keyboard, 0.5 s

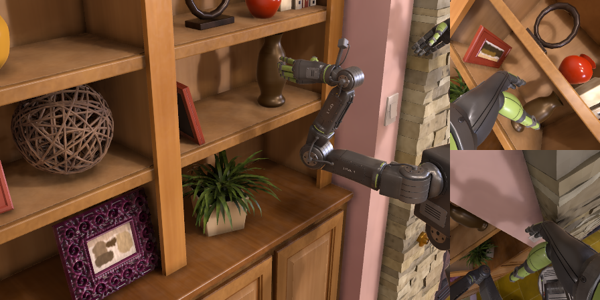R 669 487 1873, -76 58 -30, -8 37 93, 96, tips 15 -12 123, 21 106 124, 4 106 125, -13 107 122, -28 104 102. L 227 495 1756, -16 3 99, 99 1 16, 93, tips 15 9 124, 20 -98 127, 4 -102 125, -13 -102 121, -28 -102 104. Camera 1106, -1 42 91, 100 2 0

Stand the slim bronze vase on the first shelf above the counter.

esc
